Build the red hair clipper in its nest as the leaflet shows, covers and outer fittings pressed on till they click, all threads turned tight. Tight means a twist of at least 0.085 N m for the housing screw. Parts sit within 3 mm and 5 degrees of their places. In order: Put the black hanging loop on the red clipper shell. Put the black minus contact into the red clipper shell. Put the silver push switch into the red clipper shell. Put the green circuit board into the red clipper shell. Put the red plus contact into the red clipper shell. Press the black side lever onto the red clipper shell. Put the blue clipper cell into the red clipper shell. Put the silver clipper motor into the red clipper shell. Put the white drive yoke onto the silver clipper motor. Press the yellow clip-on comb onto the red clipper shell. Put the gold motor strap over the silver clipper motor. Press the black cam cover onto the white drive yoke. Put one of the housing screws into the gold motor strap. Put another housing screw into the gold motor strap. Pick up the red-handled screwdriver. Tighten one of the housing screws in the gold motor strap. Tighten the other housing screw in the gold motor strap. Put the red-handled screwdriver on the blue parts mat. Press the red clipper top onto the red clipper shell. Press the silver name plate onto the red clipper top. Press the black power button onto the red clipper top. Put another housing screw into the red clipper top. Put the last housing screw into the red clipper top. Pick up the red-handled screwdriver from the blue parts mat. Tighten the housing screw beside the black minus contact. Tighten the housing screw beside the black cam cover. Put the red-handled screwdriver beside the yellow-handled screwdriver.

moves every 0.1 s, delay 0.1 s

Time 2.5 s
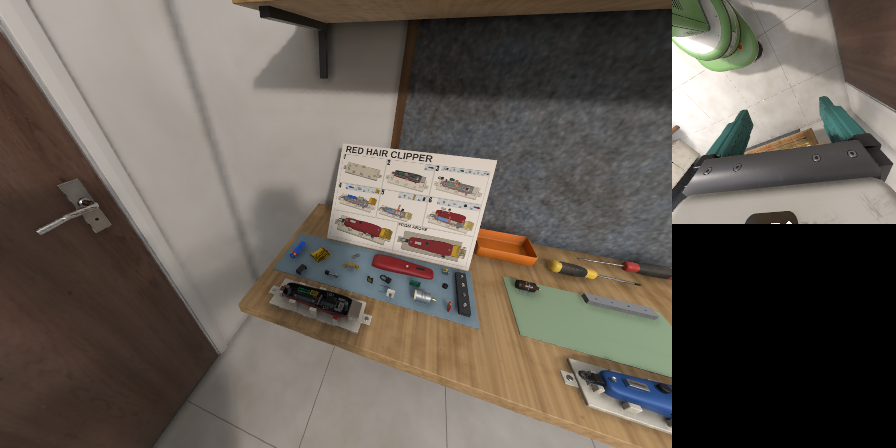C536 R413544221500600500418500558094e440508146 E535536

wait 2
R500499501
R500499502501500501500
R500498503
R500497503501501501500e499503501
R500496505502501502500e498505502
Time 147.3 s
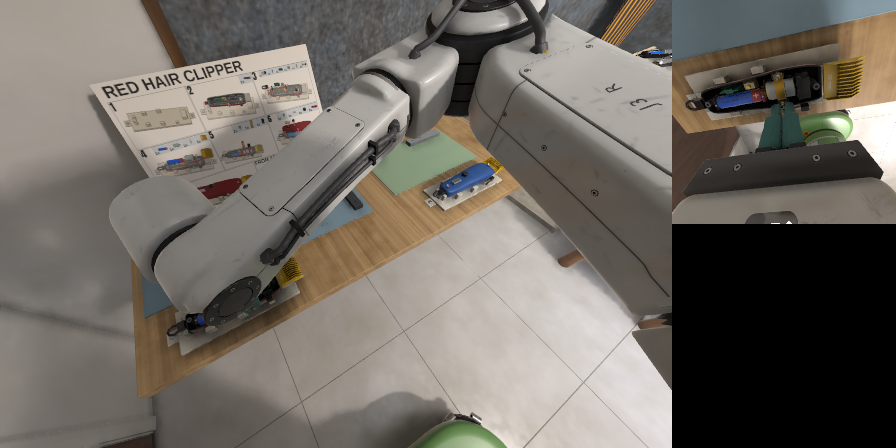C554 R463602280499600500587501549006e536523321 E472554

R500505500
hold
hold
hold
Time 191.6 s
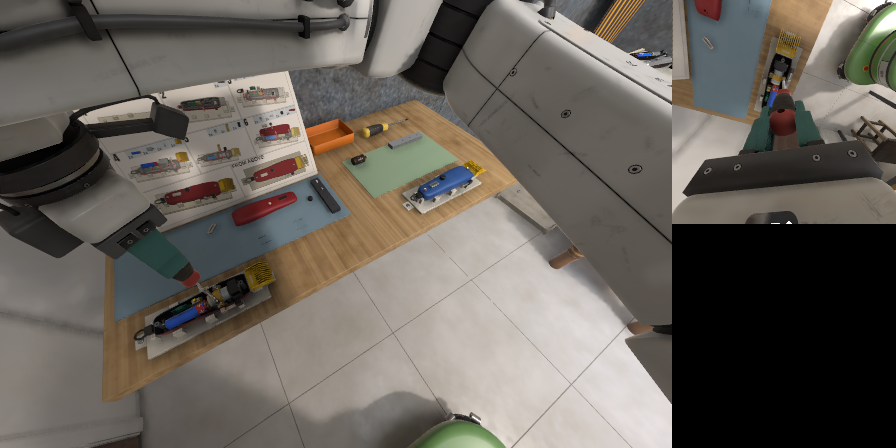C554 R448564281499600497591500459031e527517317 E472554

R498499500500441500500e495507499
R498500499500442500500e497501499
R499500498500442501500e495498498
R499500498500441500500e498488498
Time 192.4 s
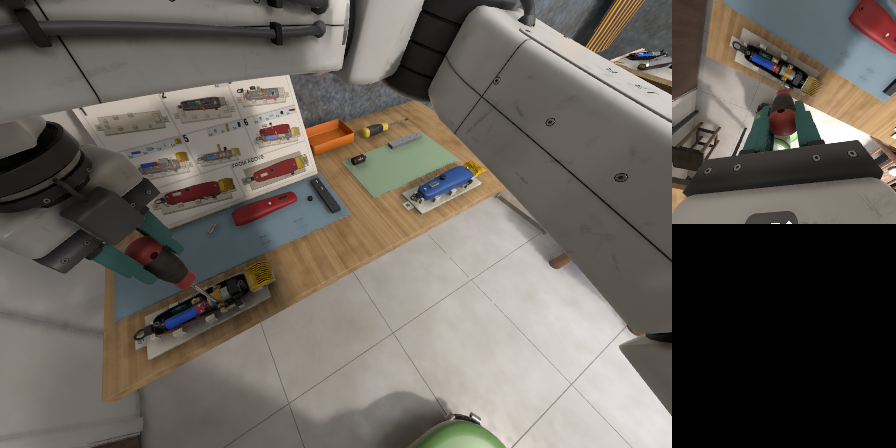C554 R447564281503600499529500596031e523518316 E472554

R501503501500533500500e504495501
R501503501500549500500
R502504501500554500500e508492502
R502504501500555500500e506491501
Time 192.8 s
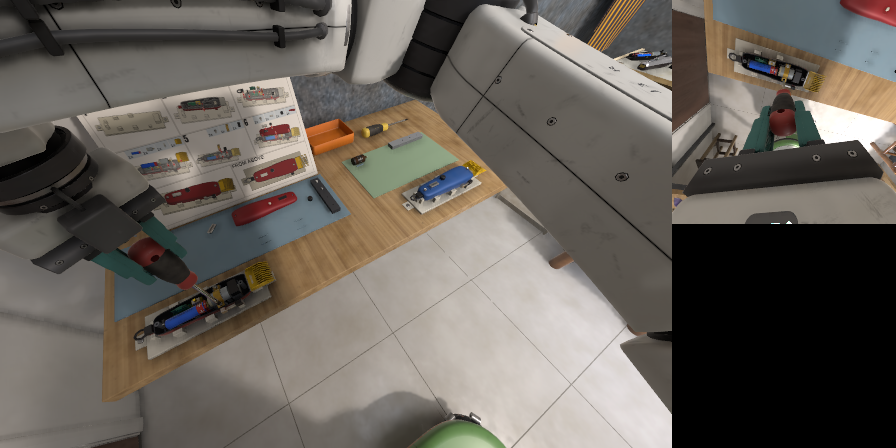C554 R447565281502600498563500578031e524517316 E472554

R502504501500556500500e506492501
R502504500500556500500e506493501
R502504500500555500500e507492501
R502504499500555500500e506490500
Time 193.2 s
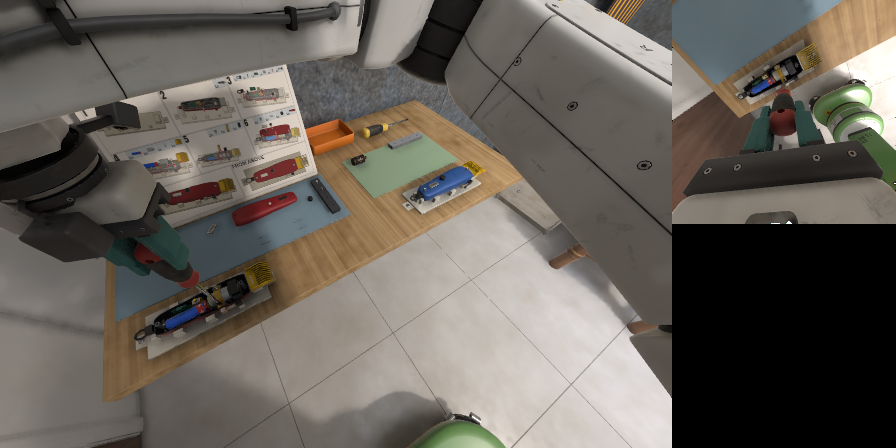C554 R448565281500600497600500509031e526513317 E472554

R502504499500555500500e505497501
R502504499500555500500
R501504499499556500500
R501504499500556500500e503491499
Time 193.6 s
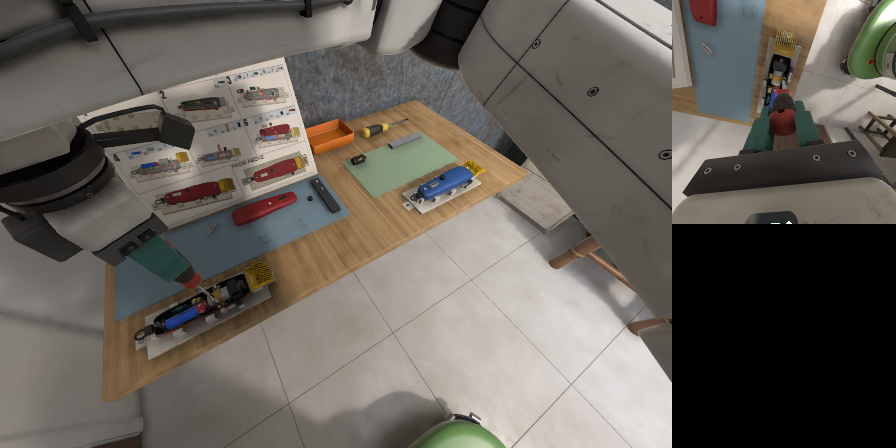C554 R448565281498600498576500435031e528510317 E472554

R501504498500555500500e502488498
R501504499500543500500e501490498
R501504499499523500500
hold
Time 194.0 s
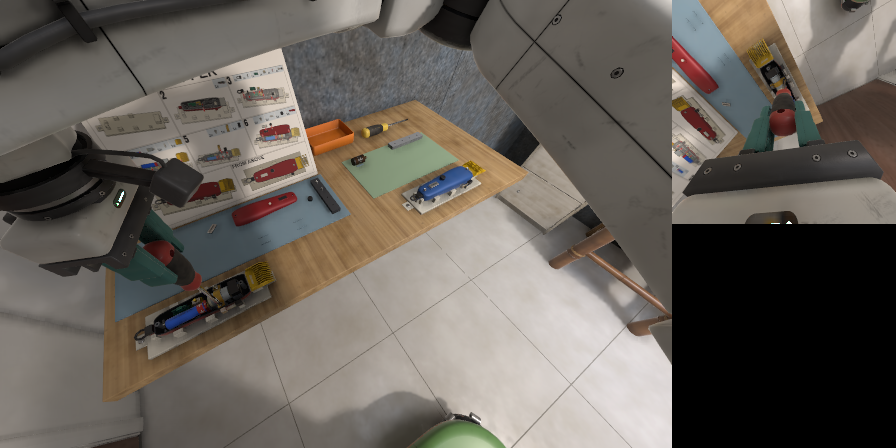C554 R448565280497600500513500401031e529505316 E472554

hold
hold
R500504499500516500500
R500504499500529500500
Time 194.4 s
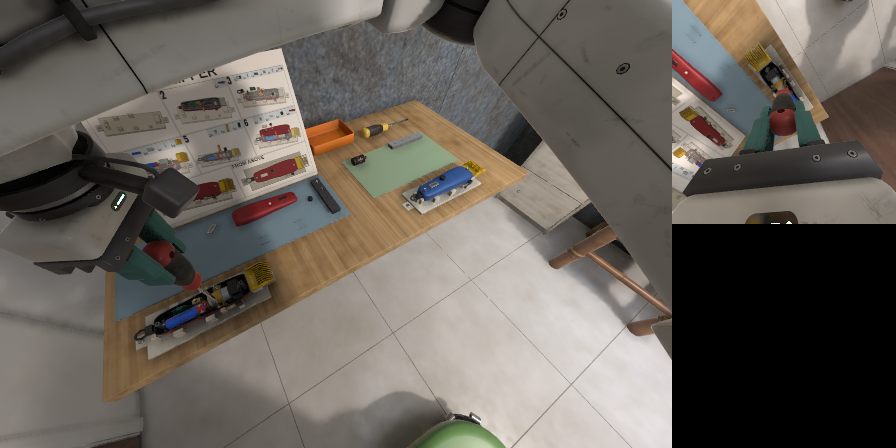C554 R448565280497600500507500400031e529505316 E472554

R500504499500522500500
R500504500500509500500
hold
hold
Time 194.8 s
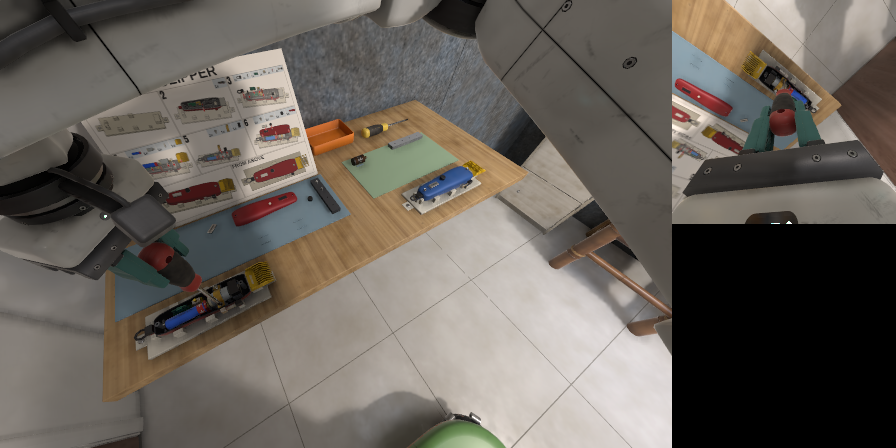C554 R448565280497600501480500402031e528503315 E472554

R501504500500516500500e501496499
R500504499500529500500e500491497
R500504499500523500500
hold
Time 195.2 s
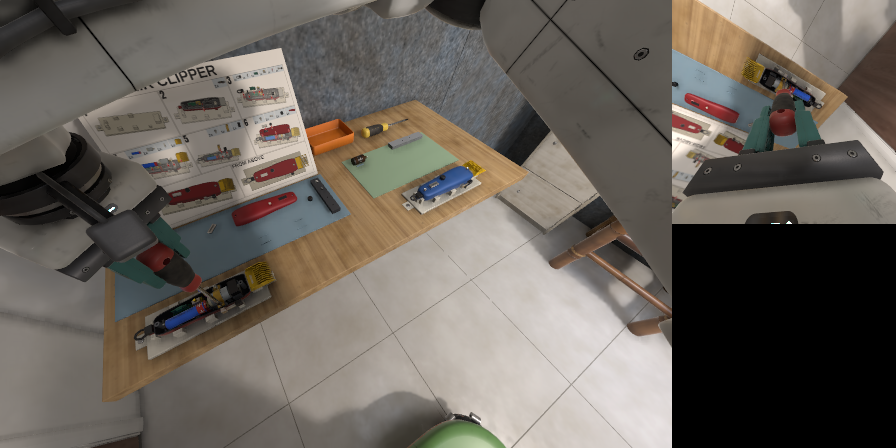C554 R448565280497600501460500408031e528501314 E472554

hold
hold
R500504500499516500500
R500504499499529500500
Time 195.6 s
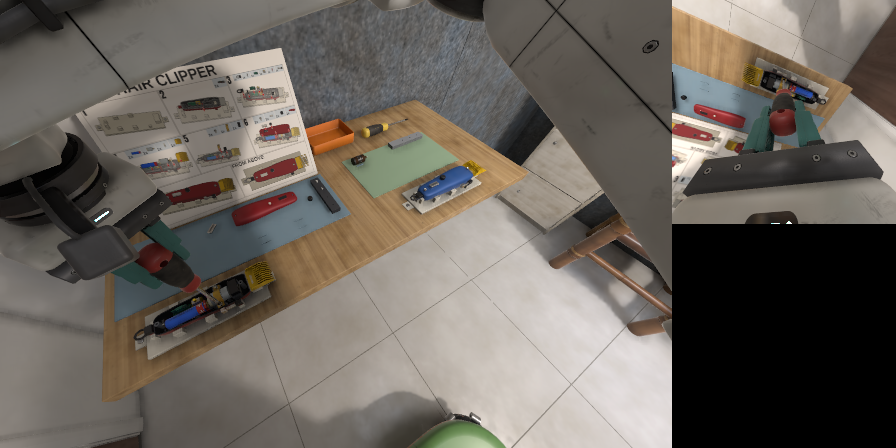C554 R448565280498600502454500411031e528500314 E472554

R500504499500523500500
hold
hold
hold
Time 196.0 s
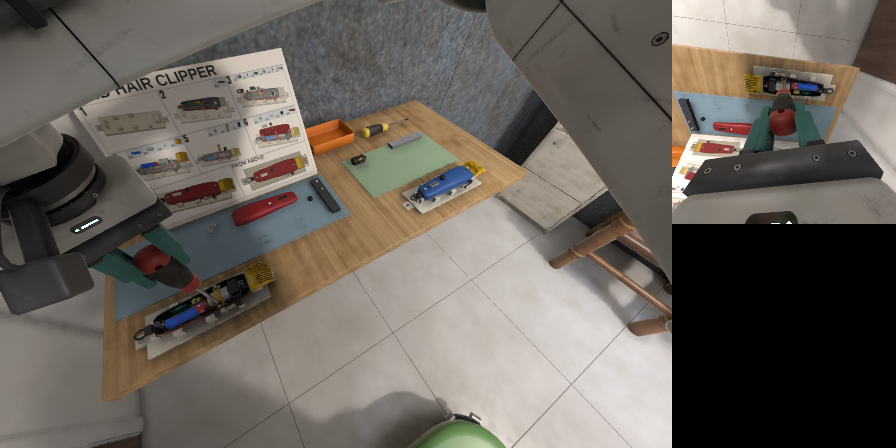C554 R448565280498600502431500427031e528499313 E472554

R500504499500517500500
R500504499500530500500e499506502
R500504500500523500500e499512504
Re500508503
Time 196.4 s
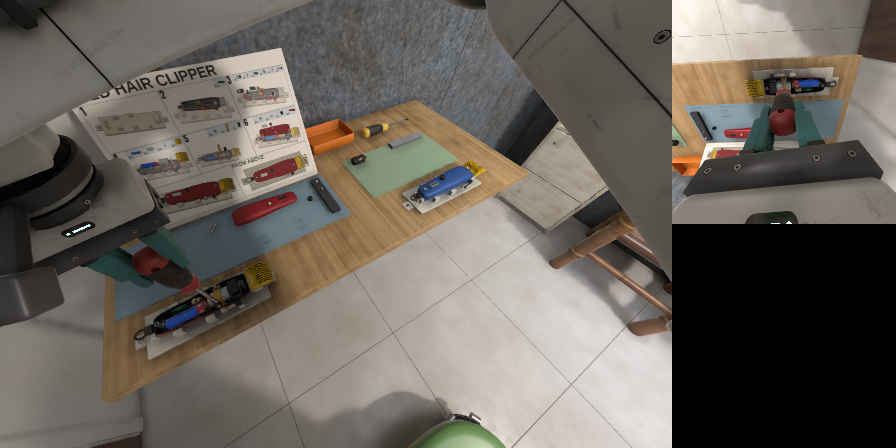C554 R448565280499600503417500444031e527499313 E472554

hold
hold
R500504500500516500500
R500504499500529500500
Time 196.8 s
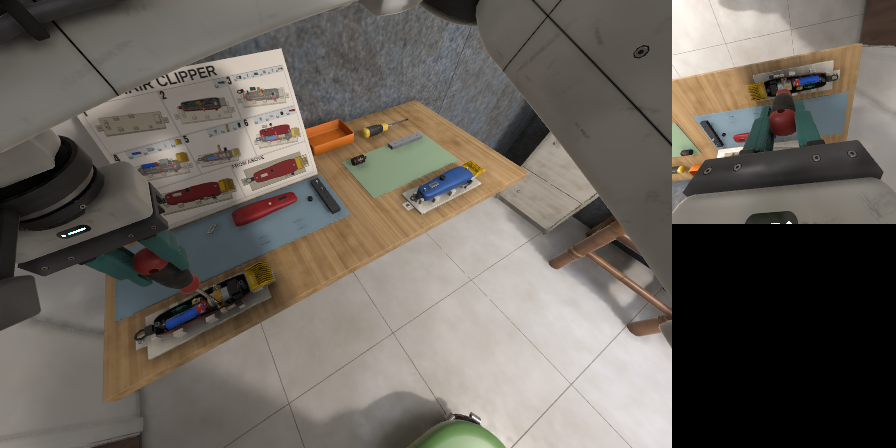C554 R448565280499600503412500452031e527500313 E472554

R500504499500523500500
hold
hold
hold
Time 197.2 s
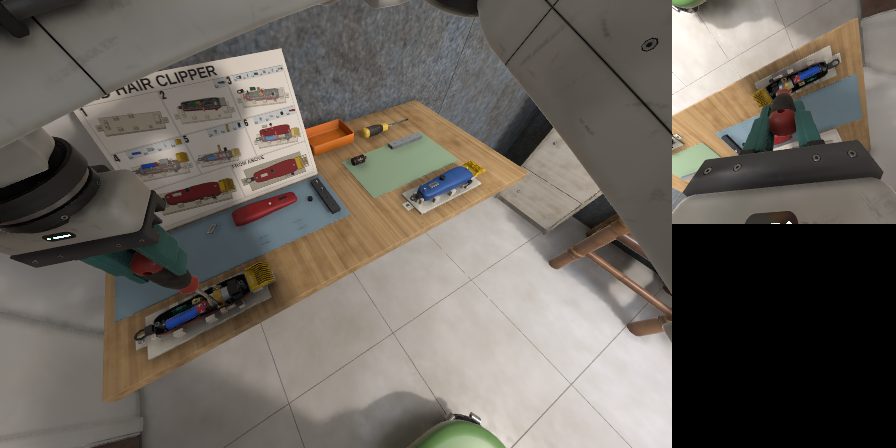C554 R448565279499600503403500475031e526499313 E472554

R500504500499516500500e500495498
R500504500499529500500e499499499
R500504500500523500500e499505501
R500504500500510500500
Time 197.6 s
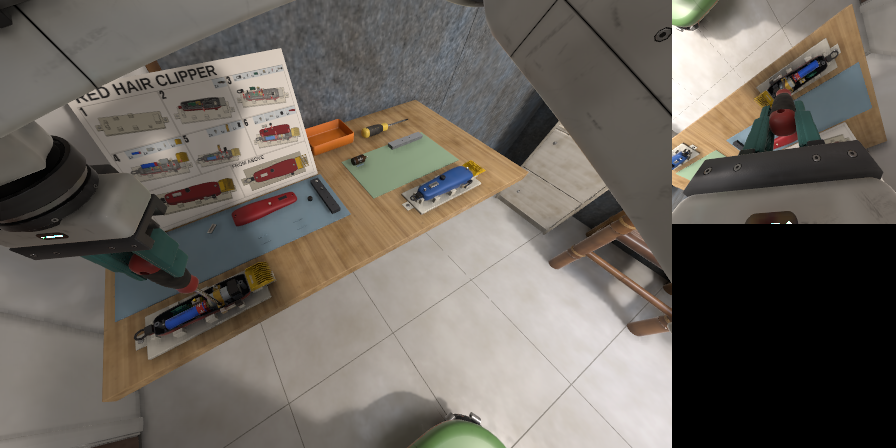C554 R448565280500600503400500495031e526498312 E472554

hold
hold
R501502500499499500490
R501500500499496500500
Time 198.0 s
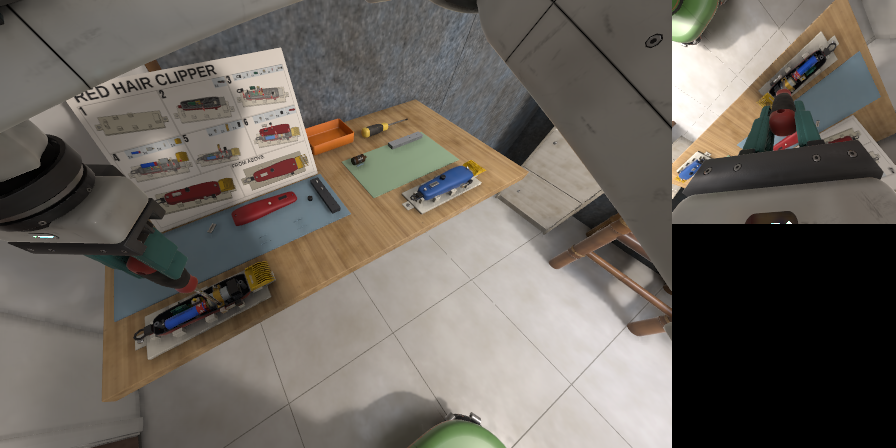C554 R447565279500600503400500502031e525498312 E472554

R501495500
R501491499500499500500
hold
R500497500
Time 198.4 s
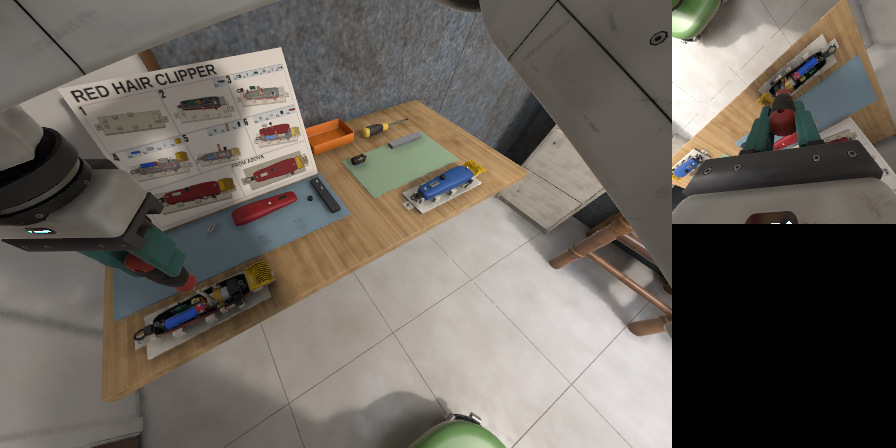C554 R448563279500600503400500499031e526498312 E472554

hold
hold
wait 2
R500490500500492500500
R500481501500482500500
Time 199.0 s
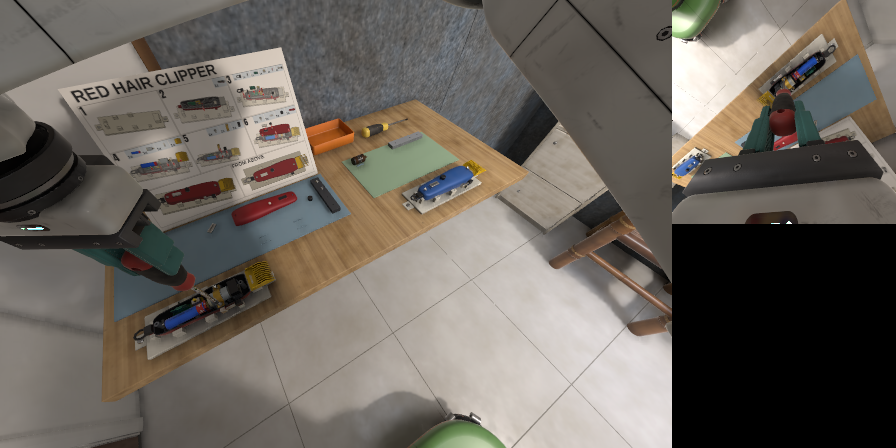C554 R448563279500600503400500499031e526498312 E472554

R499485502500467499500e501501501
R498494503500453499500e499509503
R498499503500447499500e499515505
R499499504500446499500
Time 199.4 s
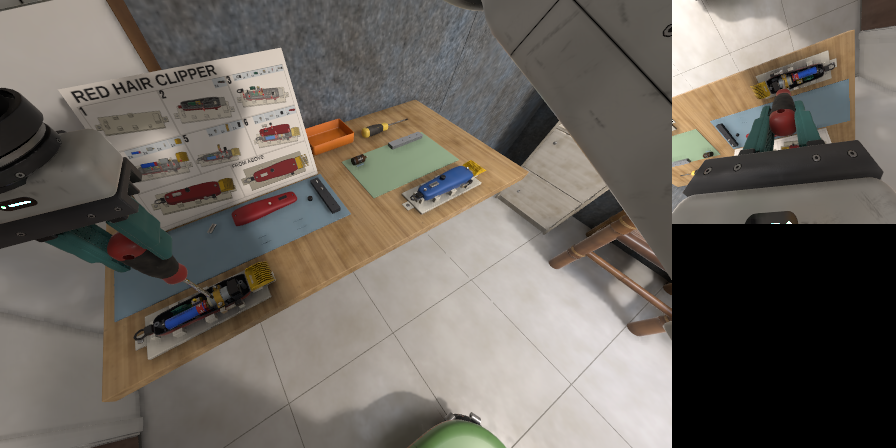C554 R447557280500600503411501454031e526499313 E472554

R499500504500445498500
R499500503500445498500e497514503
R499500503500445499500
R498499503500445499500e498512502
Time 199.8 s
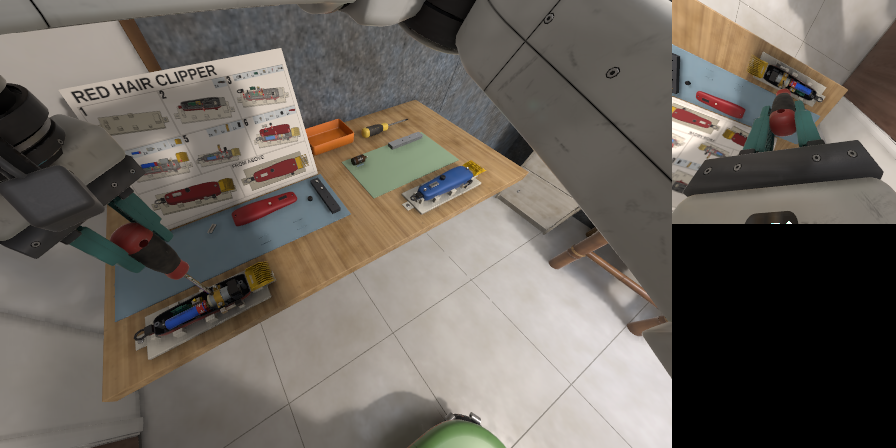C554 R447558282500600502481502402031e525508315 E472554

R498500504500445499500
R498499503500445499500e499512502
R499499503500445500500
R499500503500445499500e500500500
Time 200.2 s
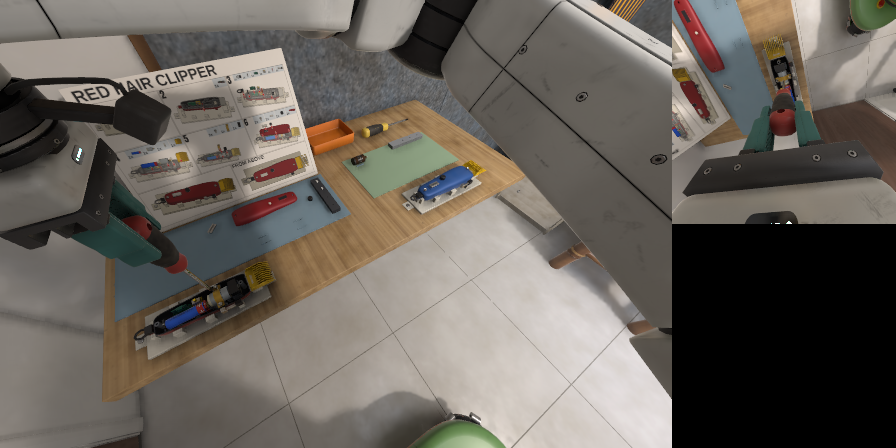C554 R446557283500600501550501413031e524512316 E472554

R499500504500445499500e501493499
R499499503500445500500e501498500
R499500503500445500500
R498500503500445500500e500500500
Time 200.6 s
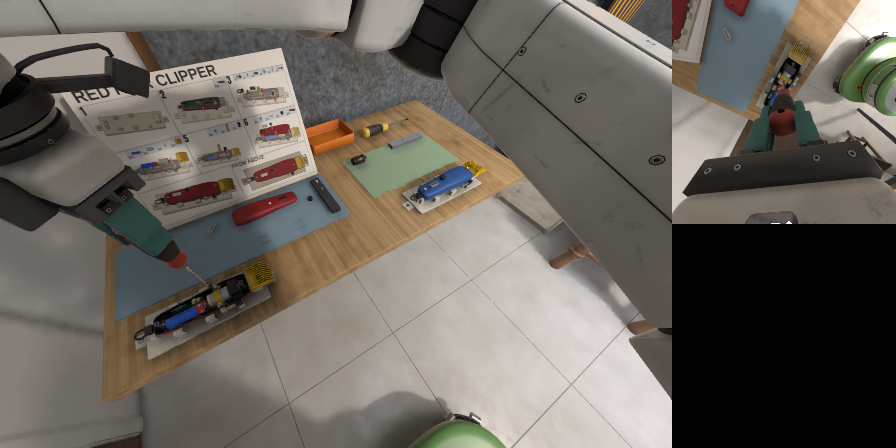C554 R445557285500600501597501477031e525512316 E472554

R498499504500445500500e501492499
R499498504501445500500e501498500
R499500503500445500500e499508501
R499500503500445500500e499502500
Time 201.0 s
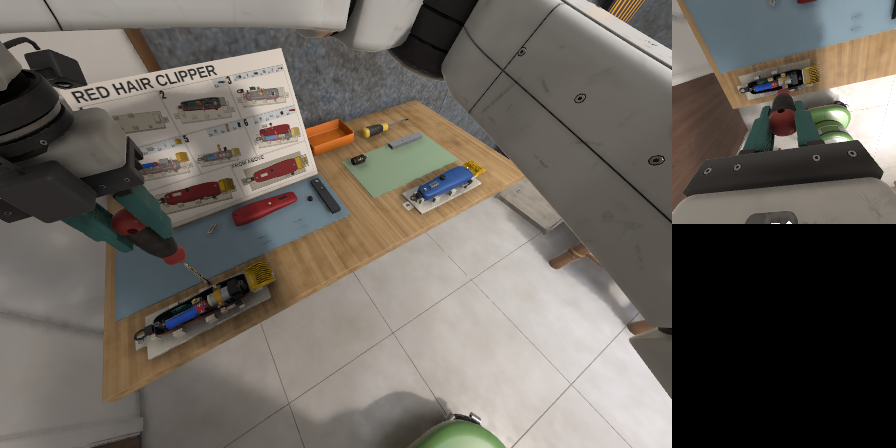C554 R445557287499600501584500554031e525512316 E472554

R499499504500445500500e502495500
R499501503500447500500e500500500
R499508502500458500500
R499514501500472501500
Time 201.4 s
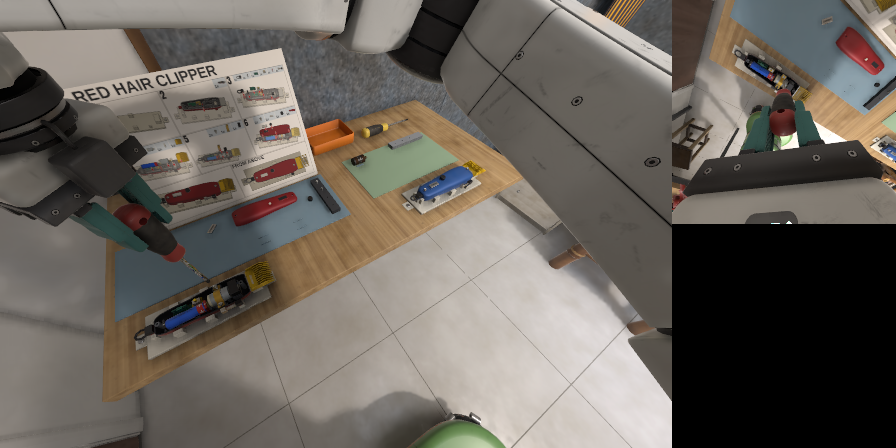C554 R444558288499600500519500598031e525513316 E472554

R500510501500485501500
hold
hold
hold
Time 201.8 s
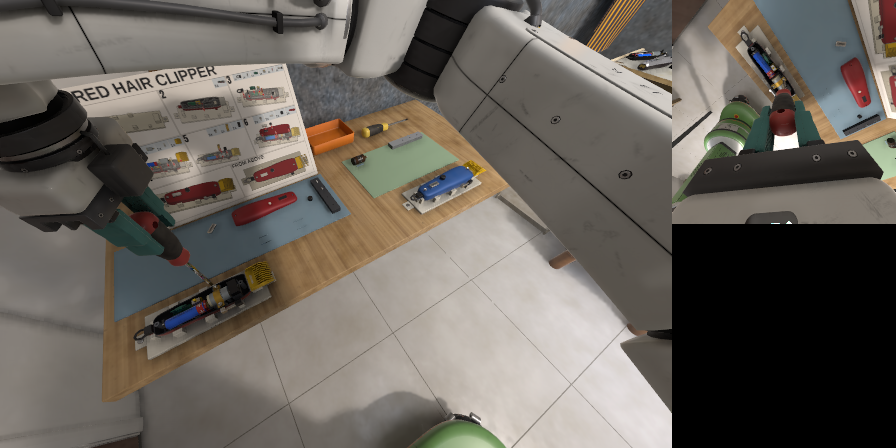C554 R444562288499600500492500600031e525517317 E472554

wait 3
R500502499
R500505499500500499500
R500505499
R500504500
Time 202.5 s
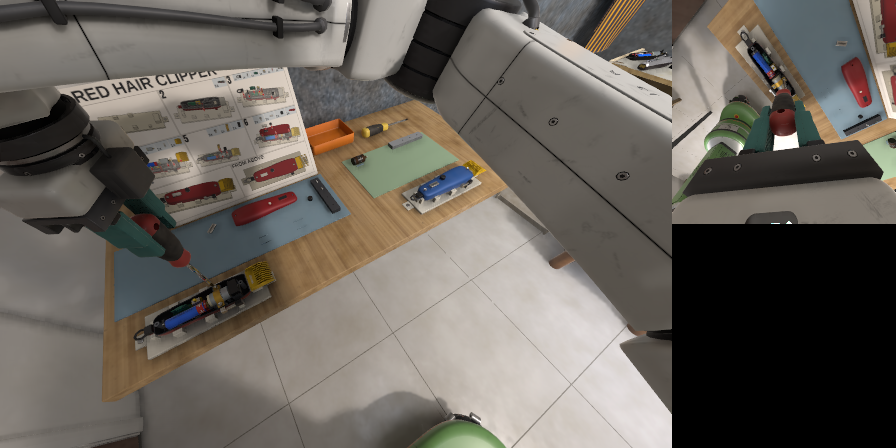C554 R444563288499600500493500600031e525518317 E472554

R500504500e500499500
R500503500
R501503500500500500500
hold
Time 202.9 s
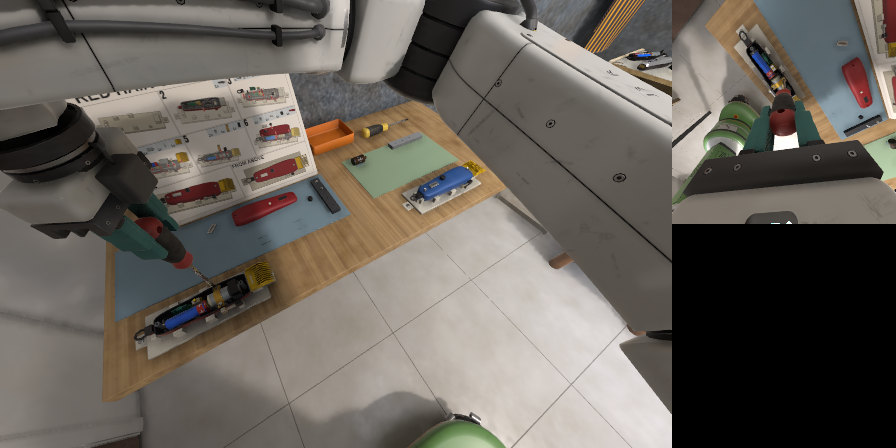C554 R444564288499600500493500600031e525518317 E472554

hold
hold
R500503499500524500500
R500502499500548500500e499495499
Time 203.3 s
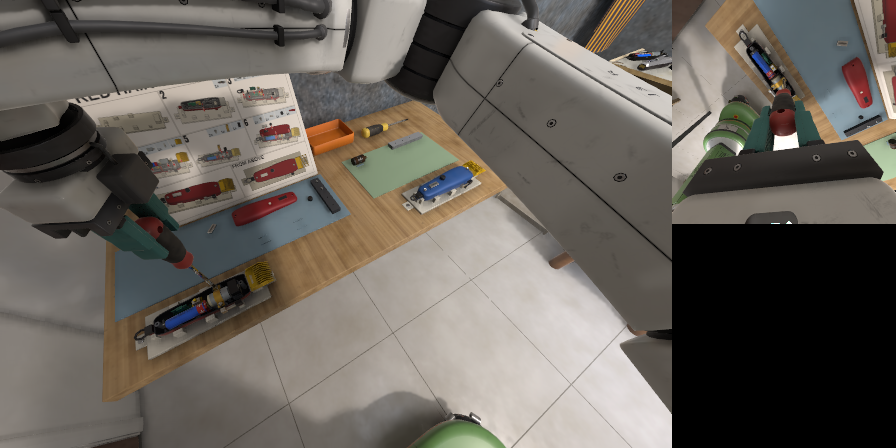C554 R444564288499600500496500600031e525518317 E472554

R500502498500558500500e501490499
R500502499500559500500
R499502499500559500500e499490498
R499502499500560500500
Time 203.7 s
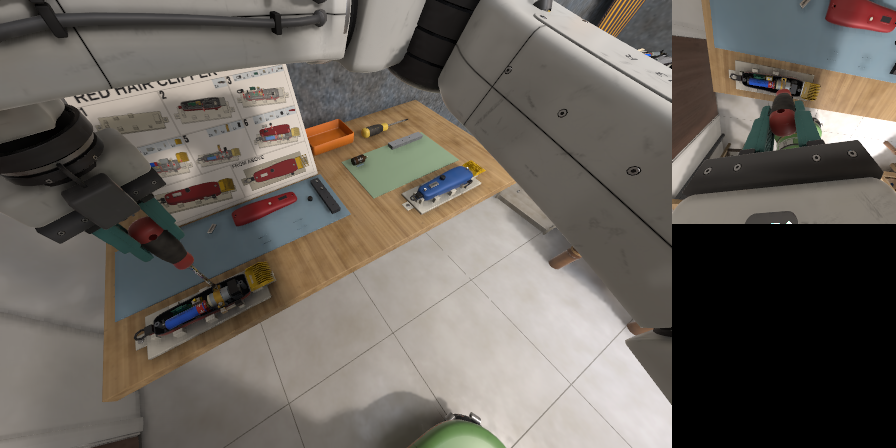C554 R444564288499600501572500570031e525515316 E472554

R499502499500560500500e500489498
R499502500500559500500
R499502500500559499500e498489497
R499502500500560499500
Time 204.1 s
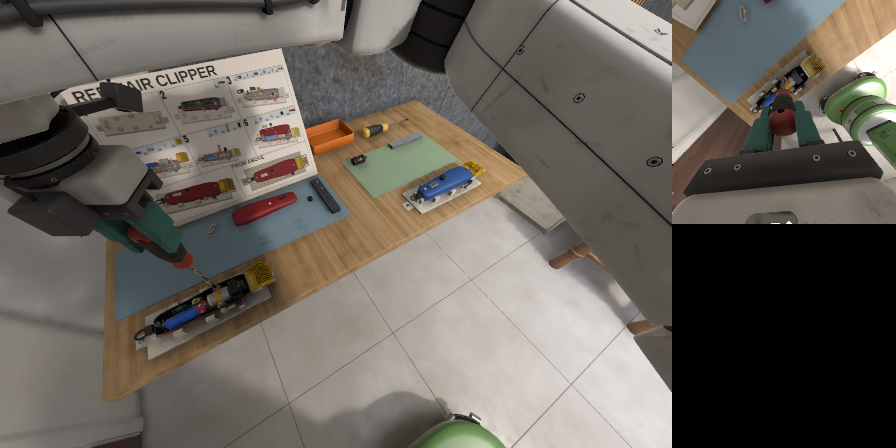C554 R443564288500600501600500491031e525510315 E472554

R500502500500560500500e500488497
R500503501500559500500
R500503501500559499500e499487496
R500503501500560499500
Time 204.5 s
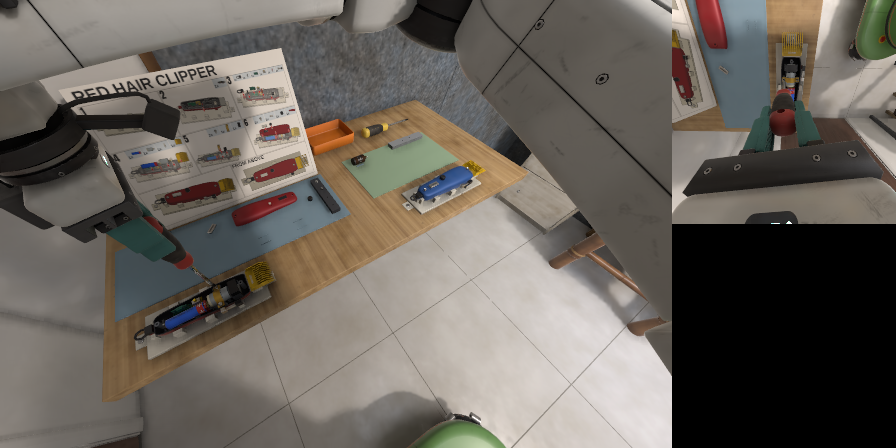C554 R443564288500600500557500418031e525505314 E472554

R501503501500560499500e500487496
R501503501500559499500
R501503501500559499500e500485495
R501503501500559499500
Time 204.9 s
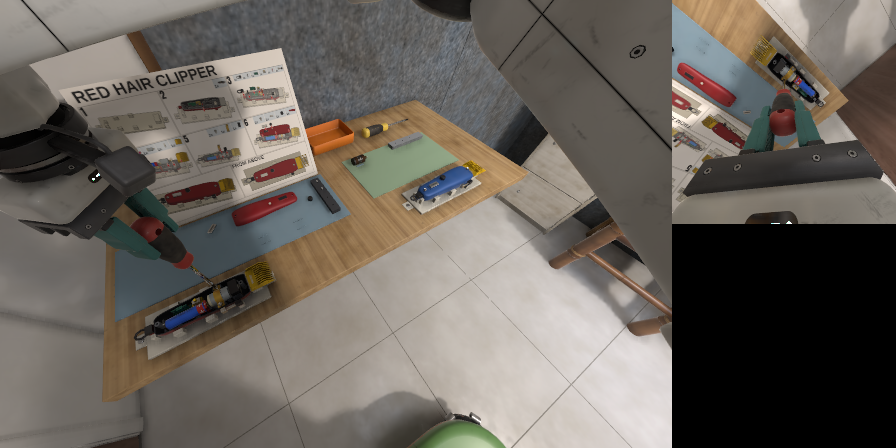C554 R443564288501600500475500403031e525500313 E472554

R502503500500560499500e500485494
R502503500500560499500
R502503500500558499500e500483492
R502503500500557499500e501493497
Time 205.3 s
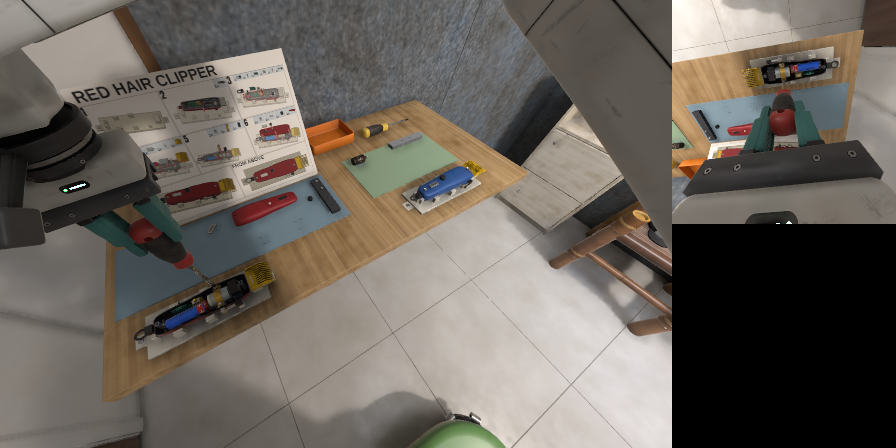C554 R443564289500600499410500457031e525493310 E472554

R502503499500558499500
R502503500500556500500
R502503499500538500500
hold
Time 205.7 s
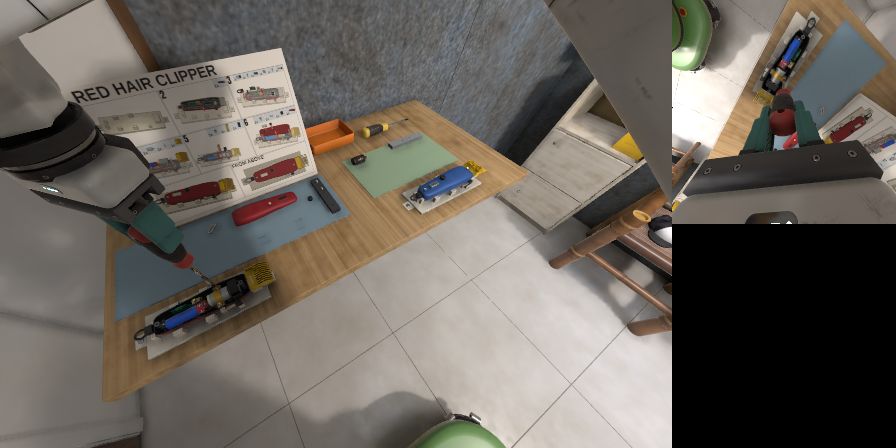C554 R443564289499600499406500534031e526489308 E472554

hold
hold
R500498500499499499500
R500494500499493499500e501512506
R500494499500473500500e500533515
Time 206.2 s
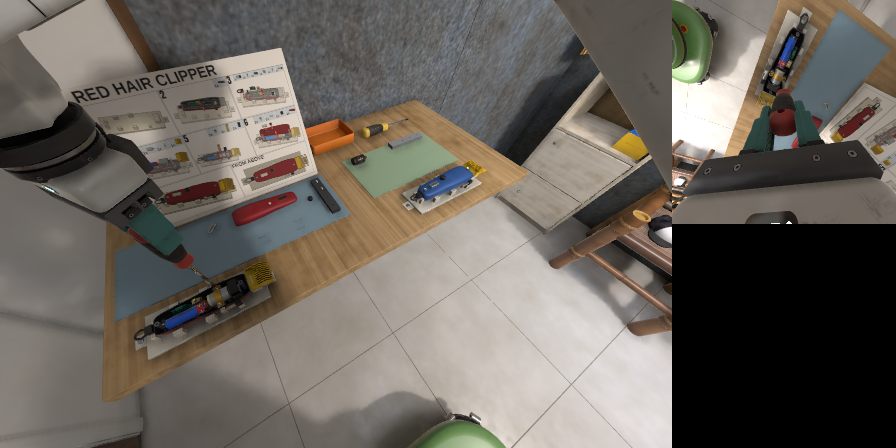C554 R444564289500600499408500539031e526488308 E472554

R500497500500454500500e499536515
R499499501500444500500
R499499500500442500500
R499500499500442500500e497514503
